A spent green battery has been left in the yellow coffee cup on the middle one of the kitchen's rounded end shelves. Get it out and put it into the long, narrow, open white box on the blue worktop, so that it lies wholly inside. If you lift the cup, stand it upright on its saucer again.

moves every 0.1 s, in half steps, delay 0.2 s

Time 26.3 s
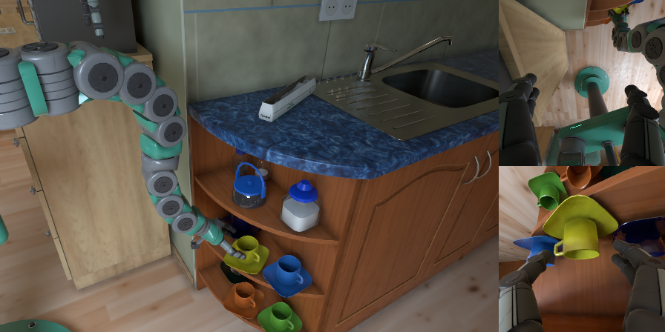C533 R502713459566571527462500593089t500446646i512553647m488553647e455602442 L409552479500600500544500410126t500575645i512426647m488426647e354467452

R521522509t500508500i500492500m500492500
R514512507t500500499i500499500m500499500
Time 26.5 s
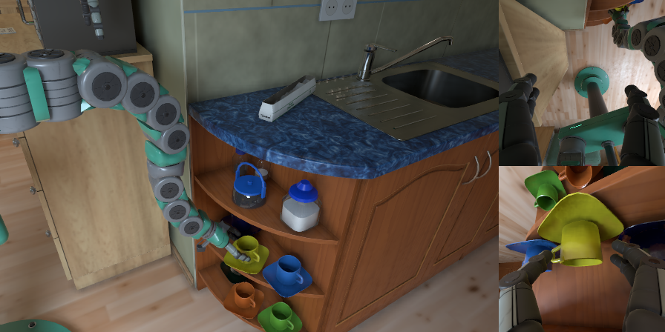C533 R505716460565571527462500593087t500447646i512551647m488551647e456603441 L409552479500600500544500410126t500575645i512426647m488426647e354467452

Rt500505500i500496500m500496500
Rt500498500i500503500m500503500
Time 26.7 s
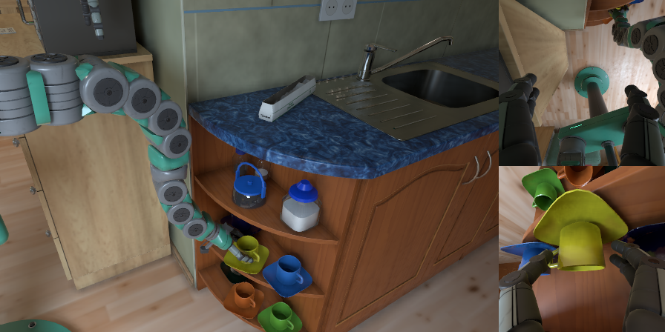C533 R507718461565571527462500592084t500449646i512550647m488550647e457606441 L409552479500600500544500410126t500575645i512426647m488426647e354467452

Rt500503500i500494500m500494500
Rt500508500i500489500m500489500
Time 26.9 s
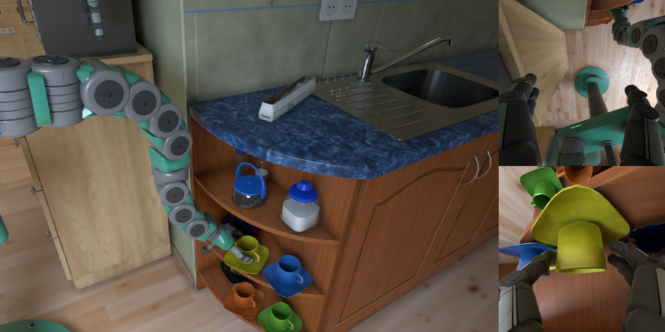C533 R508719461565571527462500592079t500451646i512547647m488547647e457606441 L409552479500600500544500410126t500575645i512426647m488426647e354467452

Rt500511500i500488500m500488500
Rt500510500i500488500m500488500
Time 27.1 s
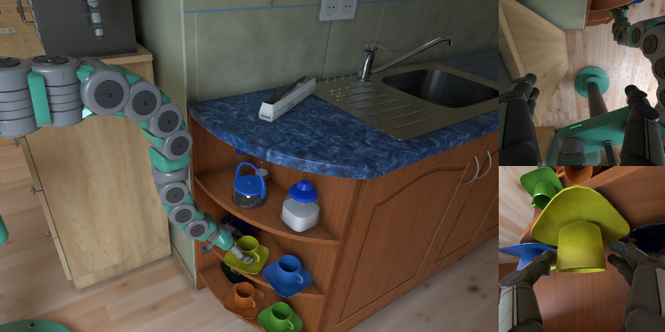C533 R508719461565571527462500592073t500453646i512543647m488543647e457606441 L409552479500600500544500410126t500575645i512426647m488426647e354467452

Rt500499500i500497500m500499500
Rt500512498i500492498m500491498
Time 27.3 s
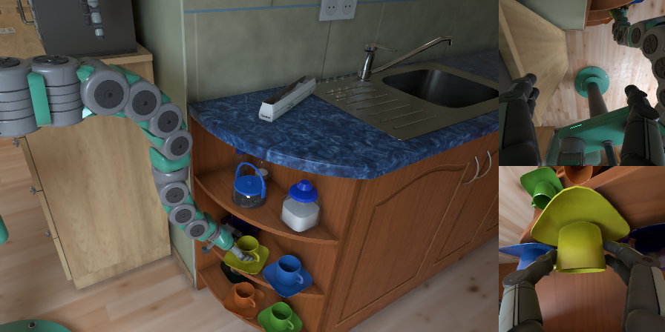C533 R508719461565571527462500592064t500457646i512538647m488539647e457606441 L409552479500600500544500410126t500575645i512426647m488426647e354467452

Rt500526494i500483496m500481496
Rt500536490i500476494m500474494
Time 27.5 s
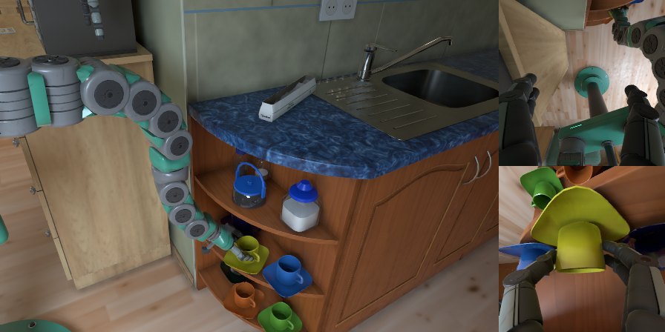C533 R508719461565571527462500592064t500456646i512537647m488539647e457606441 L409552479500600500544500410126t500575645i512426647m488426647e354467452

R500500500
Rt500536490i500473494m500471493
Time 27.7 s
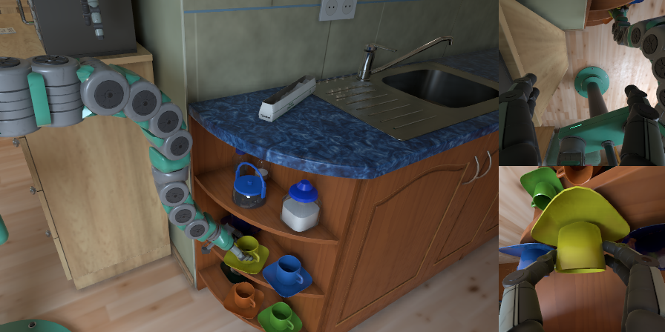C533 R508719461565571527462500592061t500459645i512536646m488538646e457606441 L409552479500600500544500410126t500575645i512426647m488426647e354467452

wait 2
R500482500
R497466497499500498500
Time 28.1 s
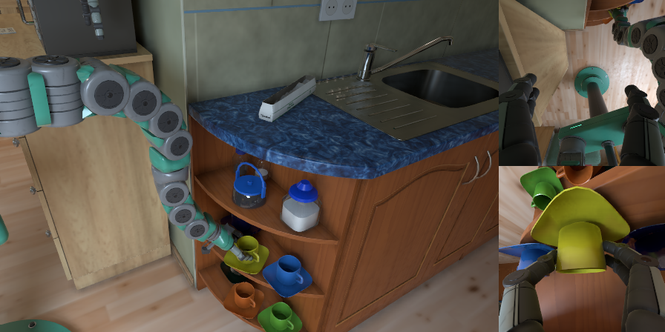C533 R508719461565571527462500592060t500460645i512536646m488538646e457606441 L409552479500600500544500410126t500575645i512426647m488426647e354467452

R479458489
R456460483
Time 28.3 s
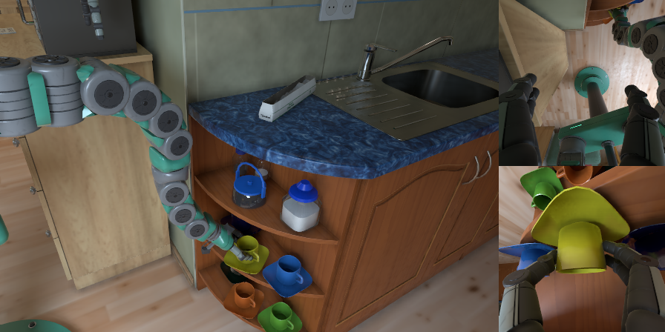C533 R508717461565571527462500592060t500460645i512536646m488538646e457603441 L409552479500600500544500410126t500575645i512426647m488426647e354467452

R441466478
R436476476
